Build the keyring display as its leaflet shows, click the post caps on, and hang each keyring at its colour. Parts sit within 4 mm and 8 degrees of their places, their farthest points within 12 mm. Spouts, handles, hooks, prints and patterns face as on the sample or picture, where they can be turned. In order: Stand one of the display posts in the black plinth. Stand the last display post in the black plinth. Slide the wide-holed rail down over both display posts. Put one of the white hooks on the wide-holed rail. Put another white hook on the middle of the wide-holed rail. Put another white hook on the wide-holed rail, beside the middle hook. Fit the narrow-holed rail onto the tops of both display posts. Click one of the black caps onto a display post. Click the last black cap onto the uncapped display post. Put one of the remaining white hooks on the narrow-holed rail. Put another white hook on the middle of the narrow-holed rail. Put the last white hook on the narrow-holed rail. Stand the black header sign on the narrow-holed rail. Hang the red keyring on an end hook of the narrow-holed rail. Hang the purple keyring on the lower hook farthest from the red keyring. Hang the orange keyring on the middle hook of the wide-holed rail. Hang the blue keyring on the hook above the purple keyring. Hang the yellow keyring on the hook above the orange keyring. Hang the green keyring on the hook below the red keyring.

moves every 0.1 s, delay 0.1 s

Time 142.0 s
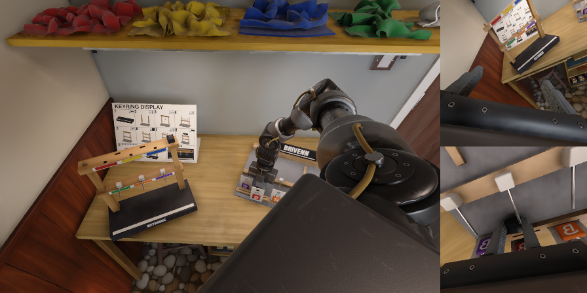C545 R540701383490598482589500454029e567579369 L424639261488530595571569487110e438626132 E455546

R500499500500500500478
hold
R500500500
hold
hold
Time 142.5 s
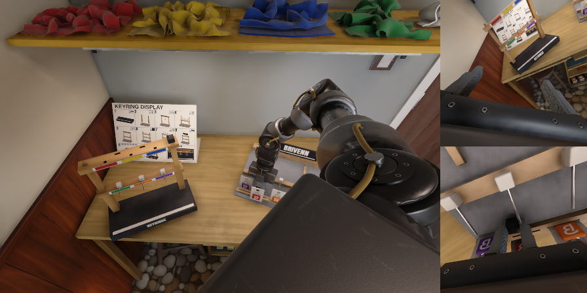C545 R540701383490598482589500454022e567579369 L424639261488530595571569487110e438626132 E455546

hold
R500490500
R500477500
R500462499
R501451496
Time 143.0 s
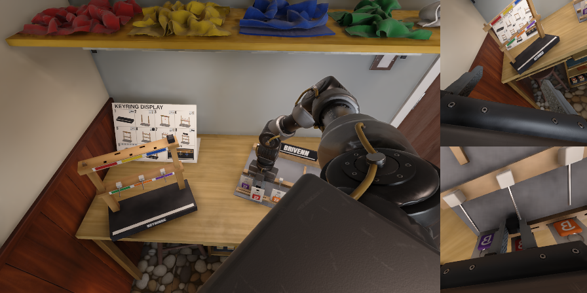C545 R540698382490598482589500454022e569576369 L424639261488530595571569487110e438626132 E455546

R501440491501501499500
R501433487
R499430482501502498500
R497431478502504498500
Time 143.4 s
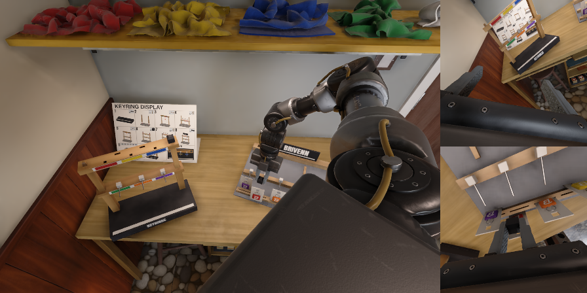C545 R540676380491598484589500454022e582563367 L424639261488530595571570487110e438626132 E455546

R491431475502506498500
R486433474502508498500
R477436474503509497500
R469440475503510497500e490483507 Le499500500
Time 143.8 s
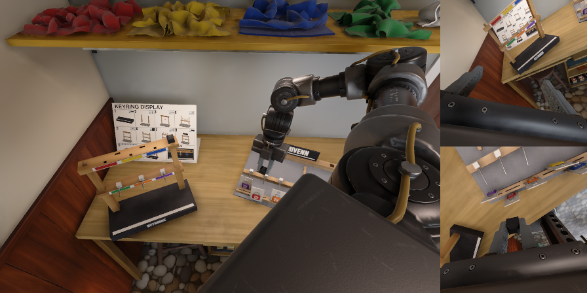C545 R537650371492599487585501448022e594554361 L424639261488530595571570487110e438626132 E455546

R458445479503510498500
R449450484502511498500e457473523
R441457487502511499500e443462525
R437462491502511499500e434453522
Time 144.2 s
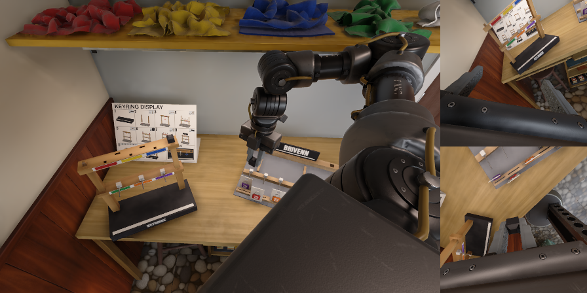C545 R523628363493600493577501437022e586547366 L424639261488530595571570487110e438626132 E455546

R434467494501511500500e432453516
R432471496501511501500e432463511
R430475498500511502500e435473507
R429480499500510502500e435479503
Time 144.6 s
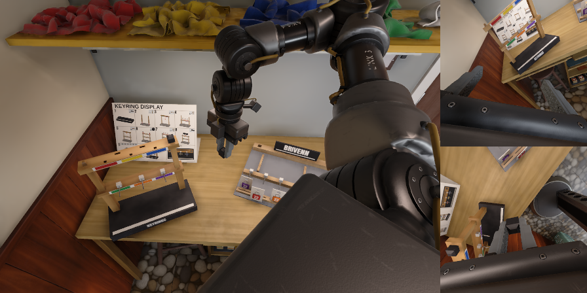C545 R499615360493600497567502426022e561530373 L424639261488530595571570487110e438626132 E455546

R428484500499509502500e435484499
R426486500499509503500e437488496
R426489500498508503500e440493493
R426491500498508504500e440496490
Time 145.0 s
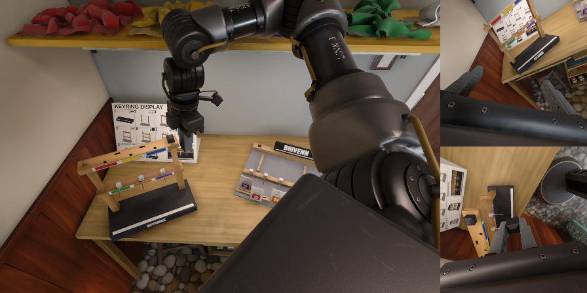C545 R471608360490599497557503418022e536523372 L424639261487530595571569487110e438626132 E455546

R426495500498507504500
R426497500498507504500
R425501499497506503500
R426505499497506503500
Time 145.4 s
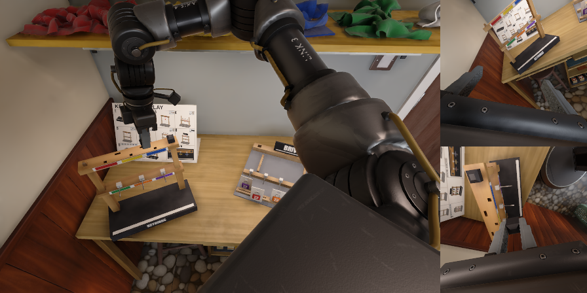C545 R442606359486599494548502413022e512523367 L424639261487530595571570487110e438626132 E455546

R427510498498506503500
R428513498499505503500
R433517497499504502500
R441521498500503501500
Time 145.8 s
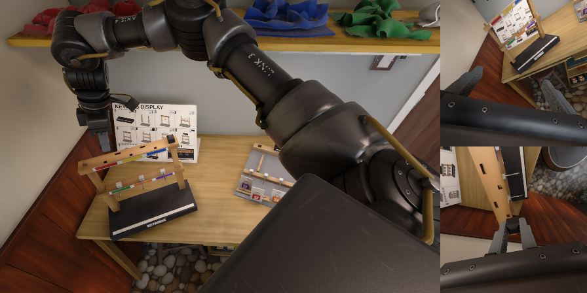C545 R414609358483598492542500409022e487529356 L424639261487530595571569487110e438626132 E455546

R458522498
R474522500501501501500
R490517502
R498513503
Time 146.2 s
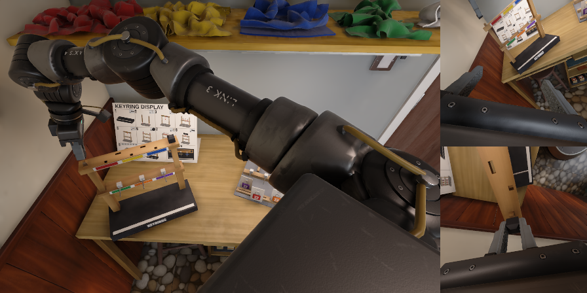C545 R397617357482598492539500408022e468539340 L424639261488530595571569487110e439626132 E455546

hold
R501503501
hold
hold
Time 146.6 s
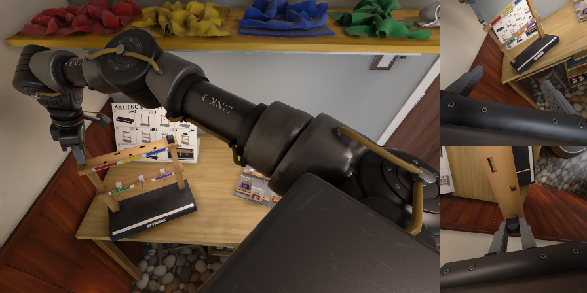C545 R395620357481598492539500408022e466541338 L424639261488530595571570487110e438626132 E455546

hold
R500502500
R500505500
R500508499
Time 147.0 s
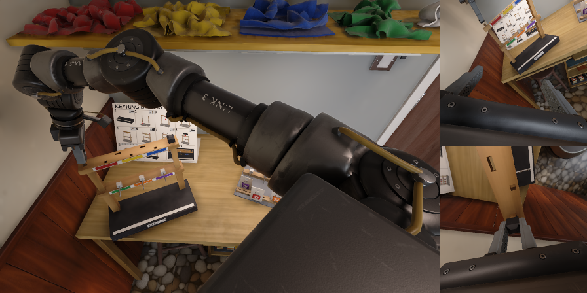C545 R396620357481598492539500408022e467542339 L424639261488530595571569487110e438626132 E455546

R499509499
hold
R500503500
hold
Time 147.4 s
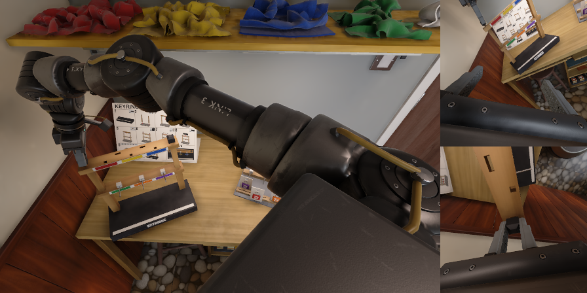C545 R395623357481598492539500408022e466544338 L424639261488530595571569487110e438626132 E455546

hold
R500505500
R500511500
R500515500
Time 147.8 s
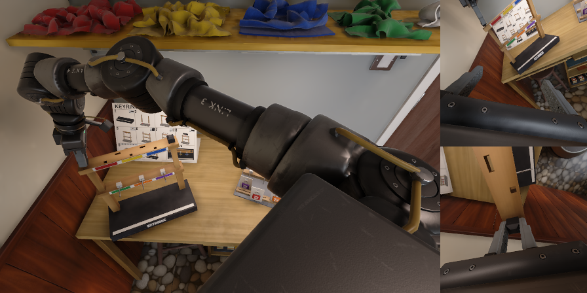C545 R395625357481598492539500408022e466544338 L424639261488530595571569487110e438626132 E455546

R500515501
R500515501
R499516501
hold
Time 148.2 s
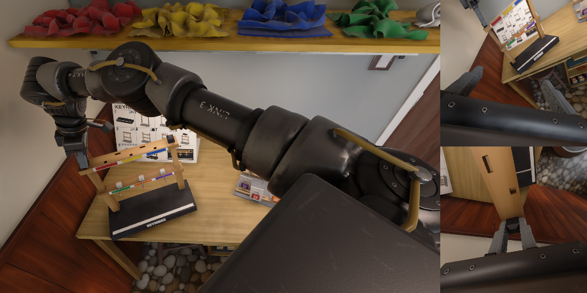C545 R395625358480598493539501408022e465546339 L423639262487530595571570488110e437626133 E455546

hold
hold
R499509501
R499504501499499499515
R499502501
